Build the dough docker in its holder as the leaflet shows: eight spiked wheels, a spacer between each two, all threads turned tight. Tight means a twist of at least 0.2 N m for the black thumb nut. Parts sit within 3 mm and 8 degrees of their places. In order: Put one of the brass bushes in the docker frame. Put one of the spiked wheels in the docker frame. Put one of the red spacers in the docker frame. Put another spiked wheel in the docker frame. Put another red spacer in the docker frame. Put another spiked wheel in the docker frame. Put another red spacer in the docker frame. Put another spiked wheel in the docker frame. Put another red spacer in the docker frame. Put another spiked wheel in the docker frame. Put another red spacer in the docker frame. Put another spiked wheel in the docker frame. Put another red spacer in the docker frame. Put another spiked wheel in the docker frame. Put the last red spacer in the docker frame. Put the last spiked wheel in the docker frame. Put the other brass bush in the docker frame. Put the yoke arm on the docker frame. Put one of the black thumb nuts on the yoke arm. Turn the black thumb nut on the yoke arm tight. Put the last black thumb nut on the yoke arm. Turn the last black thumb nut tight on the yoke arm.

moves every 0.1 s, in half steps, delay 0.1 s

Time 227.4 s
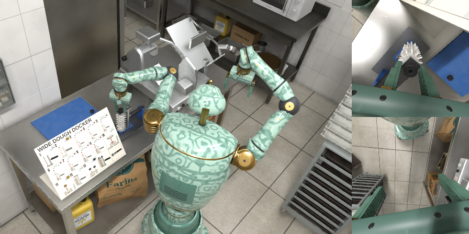C545 R606765563500600501409500540110e653740518 L459832582500600500400500502035e524785613

L500500500500392500500
L500500500500394500500
L500498498500394500500
L500498498502394500500
L500500500502394500500
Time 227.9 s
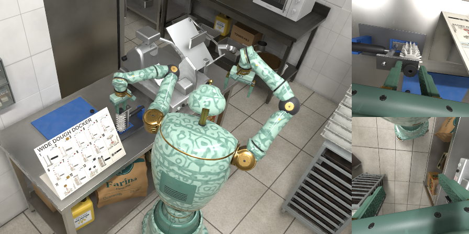C545 R605765563500600501409500540110e653740518 L459832582500600500441500419035e525780612

L500500500500394500500
L500498500500394500500
L500498498500392500500
L500500498502392500500
L498500498502394500500
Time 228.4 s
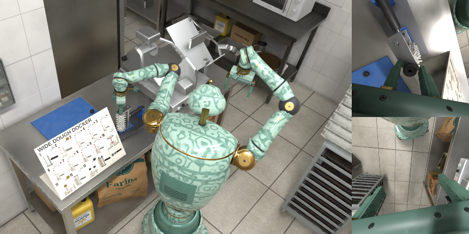C545 R605765563500600501409500540110e653740518 L459832582500600500542500409035e526776610

L500500500500394500500
L500498500500394500500
L500498500500394500500
L500500498500394500500
L500500498500394500500
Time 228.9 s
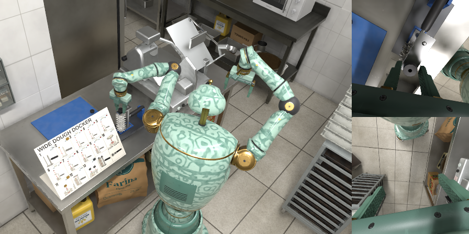C545 R606765563500600501409500540110e653740518 L459832582500600500596499473035e526773609

L500500500500394502500
L500498500500394502500
L500498498502402500500
L500498498502416500500
L500500498500448500500
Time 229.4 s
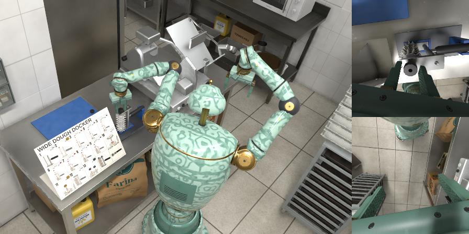C545 R605765563500600501409500540110e653740518 L459832582500600500582500558035e526771608

L500500500
L500500500500496500500
L498500500500500500479
hold
hold
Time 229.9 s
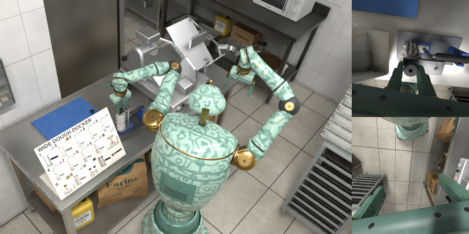C545 R606765563500600501409499540110e653740518 L459832582500600500576500565025e526771608

L500498498
L500498498500506500500
L500498498500534500500
L500498498500568500500
L500498498500592500500e499512506
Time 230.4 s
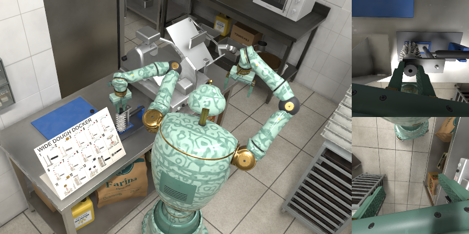C545 R605765563500600501409500540110e653740518 L459832582500600500589500545025e527771608

L500498498500604500500
L500498498500608500500
L500498500500610500500
L500498500500610500500
L500500500498608500500
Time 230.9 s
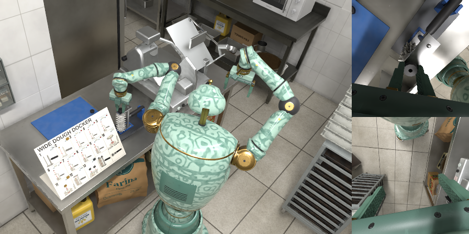C545 R605765563500600501409500540110e653740518 L459832582500600500588500452024e526774609

L500500498498608500500
L500500498500610500500
L500500498500610500500
L500498500498608500500
L502498500498608500500e499520506
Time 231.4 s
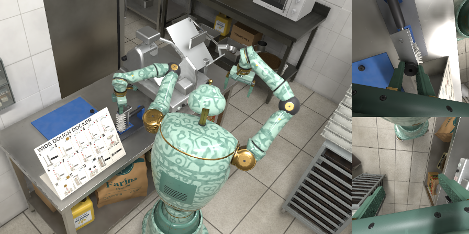C545 R605765563500600501409500540110e653740518 L459832582500600500509500400024e526776610

L502500498498610500500
L500500498498610500500
L500500498498608500500
L500500498498608500500
L500498498498608500500
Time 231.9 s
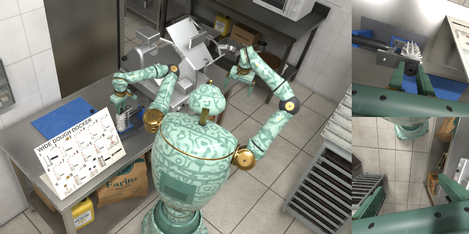C545 R606765563500600501409500540110e654740518 L459832582500600501422500437024e525781612

L500498498498610500500
L499498496498610500500
L499498496498608502500
L499498496498608502500e495530509
L498498498498608502500
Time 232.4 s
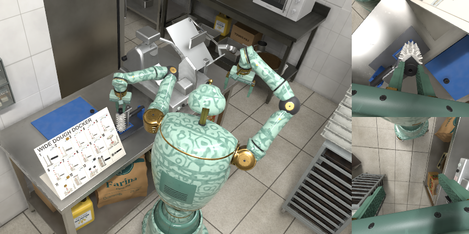C545 R606765563500600501409499540110e653740518 L459832582500600500408500539024e523786614

L498498498498610502500
L498498498498610502500
L497498496500608502500
L498498498500600502500
L498498498500586502500
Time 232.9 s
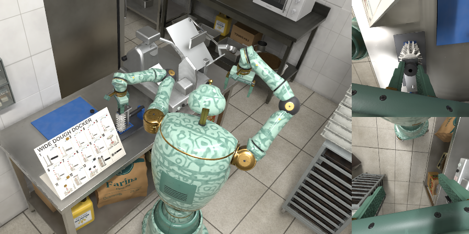C545 R606765563500600501409499540110e653740518 L459832582501600500470500595024e521792615

L498498498500552502500
L498498498500520502500
hold
hold
L498498498500498502511
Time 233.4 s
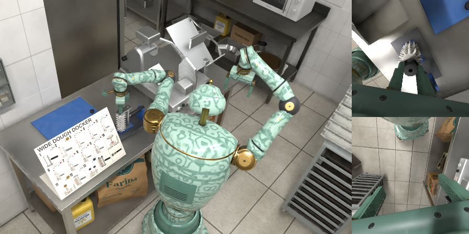C545 R606765563500600501409499540110e653740518 L459832582501600500493500600024e521794616

hold
hold
L500500498500500500500
L500500500500494500500
L500500500500464500500
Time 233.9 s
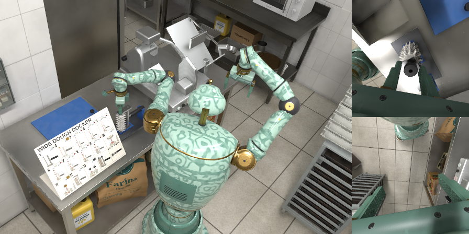C545 R605765563500600501409500540110e653740518 L459832582500600500491500600035e521794616

L500498498500432500500
L500498498500408500500
L500500498500396500500
L500500500502392500500
L500500500502390500500e505482495
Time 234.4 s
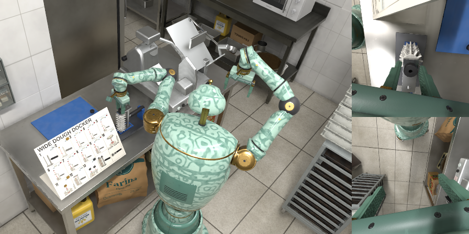C545 R605765563500600501409500540110e653740518 L459832582500600500423500563035e523788614

L500498500500390500500
L500498498500392500500
L500498498500392500500
L500500498500390500500
L500500500500390500500
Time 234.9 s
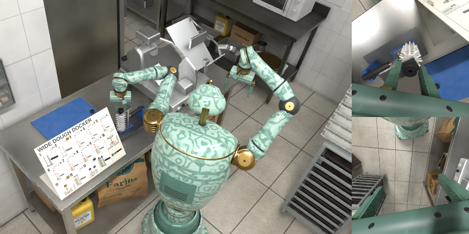C545 R606765563500600501409500540110e653740518 L459832582500600500405500470035e524783613

L500500500500390500500
L500498500502392500500
L500498498502392500500
L500498498500390500500
L500500500500390500500
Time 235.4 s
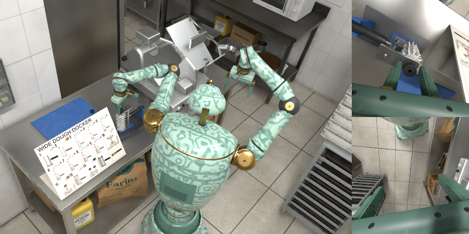C545 R605765563500600501409500540110e653740518 L459832582500600500472500404035e525778611

L500500500500392500500
L500500498502392500500
L500498498502390500500
L500498498500390500500e500496498
L500498500500392500500
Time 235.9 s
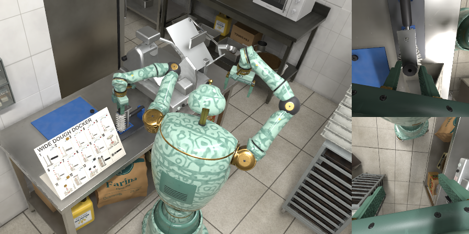C545 R605765563500600501409500540110e653740518 L459832582500600500572500431035e526775609

L500500500500392500500
L500500500500390500500
L500500498500390500500
L500498498500390502500
L500498500502390502500
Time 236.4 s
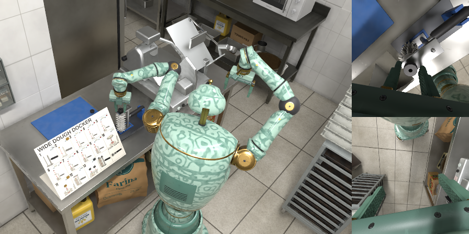C545 R605765563500600501409500540110e653740518 L459832582500600499599500512035e526772608

L500498500502392500500
L500500498500394500500
L500500498500400500500
L500500500500412500500
L500498500500446500500
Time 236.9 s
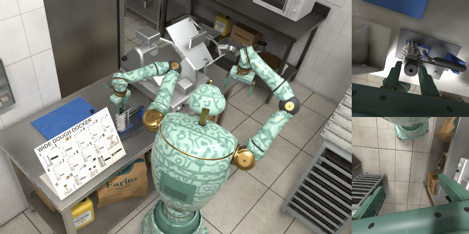C545 R606765563500600501409500540110e653740518 L459832582500600500546500589035e526770607

L500498500500480500500
hold
L500500498500500500479
hold
hold
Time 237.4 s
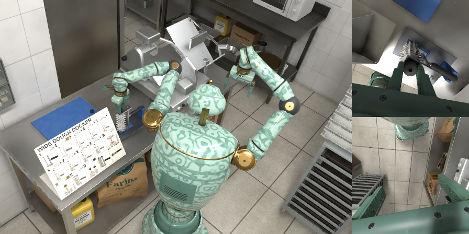C545 R606765563500600501409500540110e653740518 L459832582500600500543500590025e527770607

hold
L498500498500506500500
L498500498500536500500
L500500498500570500500
L500500498500594500500
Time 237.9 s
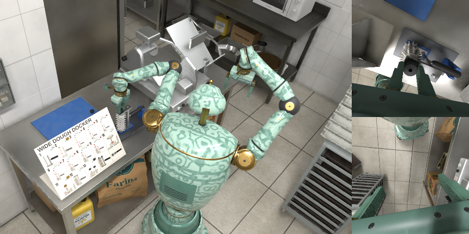C545 R606765563500600501409499540110e653740518 L459832582500600500564500577025e527771607

L500500498500604500500
L500500498500608500500
L500500498500608500500
L500500498498610500500
L500500500498610500500e497516507
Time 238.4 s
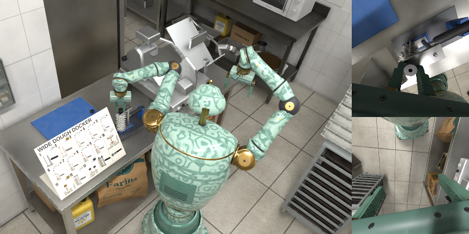C545 R605765563500600501409500540110e653740518 L459832582500600500600500492025e526772608

L500500500498610500500
L500500500500610500500
L500500498500608500500
L500500498500608500500
L500500500498610500500
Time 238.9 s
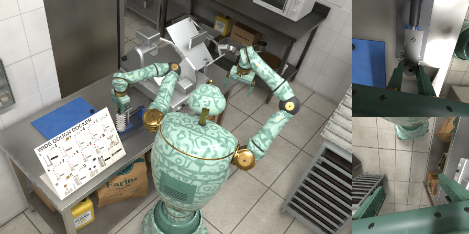C545 R605765563500600501409500540110e654740518 L459832582500600500548501412025e526775610

L500500500498610500500
L500500498498610498500
L502500498498610498500
L502500498498610500500
L502500498498608500500e497524508
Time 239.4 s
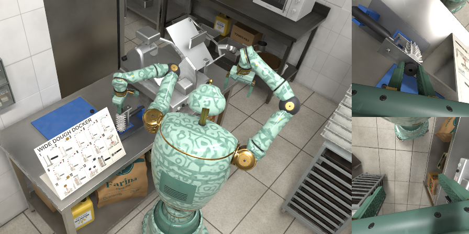C545 R605765563500600501409500540110e654740518 L459832582500600500453500412025e525778611

L500500498498608500500
L500500498498610500500
L500500498498610500500
L500500498498610500500
L500500498498610500500
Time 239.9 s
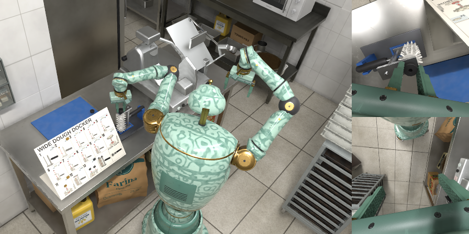C545 R605765563500600501409499540110e653740518 L459832582500600500400500490025e524783613

L498500498498608500500
L498500498500608500500
L500500498500610502500
L499500496500610502500e493536509
L498500498500608502500
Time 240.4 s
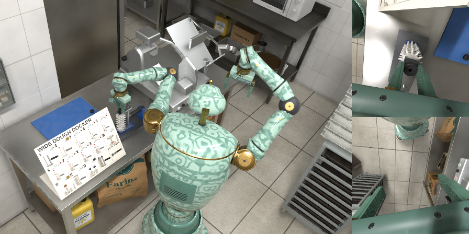C545 R606765563500600501409500540110e653740518 L459832582500600500437500578025e522789615

L498500498498600500500
L498500498500586500500
L498500498500554502500
L498500498
hold
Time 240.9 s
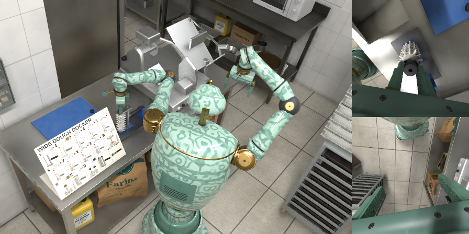C545 R606765563500600501409499540110e653740518 L459832582500600500493500600025e521794616

hold
L498500498500500500510
hold
hold
hold
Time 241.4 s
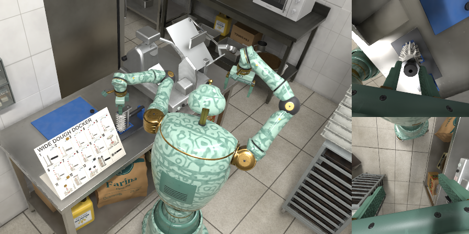C545 R605765563500600501409500540110e653740518 L459832582500600500493500600035e520794616

L502498500500480500500
L500498500500446500500
L500500498500416500500
L500500498500400500500
L500500498500394500500
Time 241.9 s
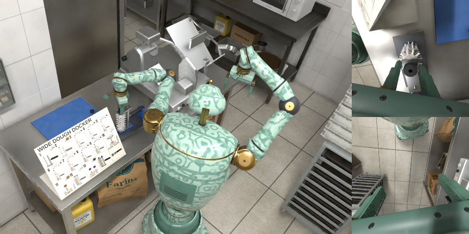C545 R605765563500600501409500540110e653740518 L459832582500600500436501577035e522790615

L500498500500392500500
L500498500500390500500
L500500500500390502500
L500500498500392502500
L500500498502392500500
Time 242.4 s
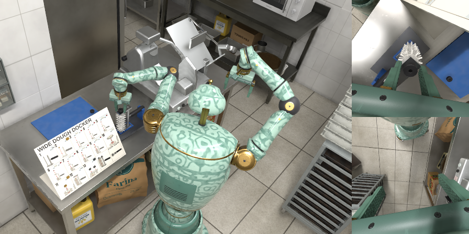C545 R606765563500600501409500540110e653740518 L459832582500600499401500490035e524784613

L500498500502390500500
L500498500500390500500
L500498500500392500500
L500500498500392500500
L500500498502390500500e497490496
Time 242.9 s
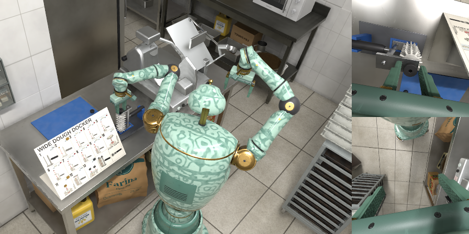C545 R606765563500600501409500540110e653740518 L459832582500600499445500416035e525779611

L500500498502390500500
L500500500500390500500
L500498500500392500500
L498498498502392500500
L500500498502390500500
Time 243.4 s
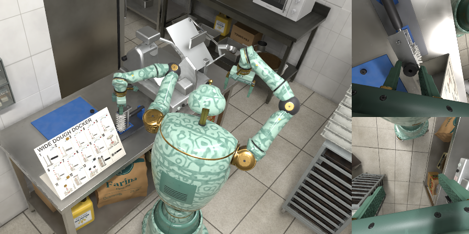C545 R606765563500600501409499540110e653740518 L459832582500600500540500408035e526775610

L500500500500390500500
L500500500500392500500
L500498500500392500500
L500498498500390500500
L500498498500390500500
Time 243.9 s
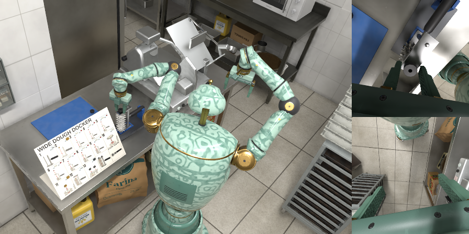C545 R605765563500600501409500540110e653740518 L459832582500600500598499483035e526773608

L500500500500390502500
L500500500500392502500
L500500498502392500500
L500500498502396500500
L500500500500404500500
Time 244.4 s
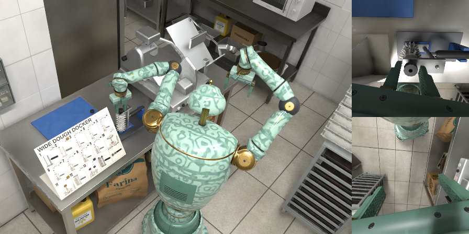C545 R605765563500600501409500540110e653740518 L459832582500600500563500577035e526771607

L500498500500428500500
L500498500500464500500
hold
hold
L500500498500502500478
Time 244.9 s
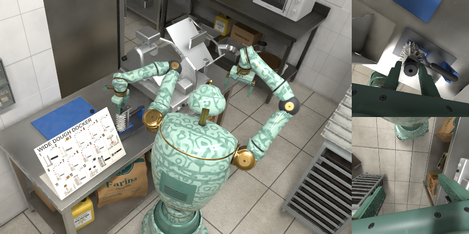C545 R605765563500600501409500540110e653740518 L459832582500600500543500590035e526770607

hold
L500500498500500500500
hold
L500500498500518500500
L500500498500552500500
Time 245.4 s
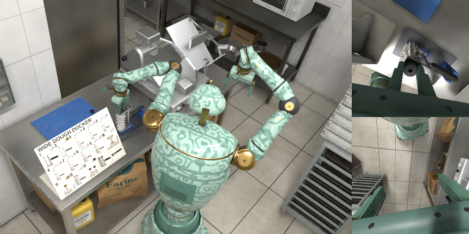C545 R606765563500600501409500540110e653740518 L459832582500600500551500586025e527770607

L500500498500582500500
L500500498500600500500
L500500498500606500500
L500500498498610500500
L498500498498610500500
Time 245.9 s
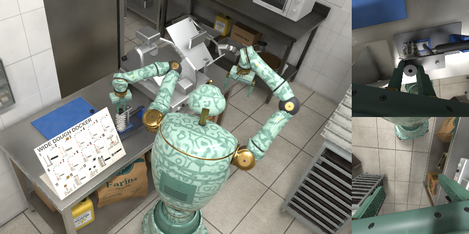C545 R605765563500600501409500540110e653740518 L459832582500600500599500511025e527771608

L498500498498610500500e495514507
L500500498500608500500
L500500498500608500500
L500500498498610500500
L500500498498610500500
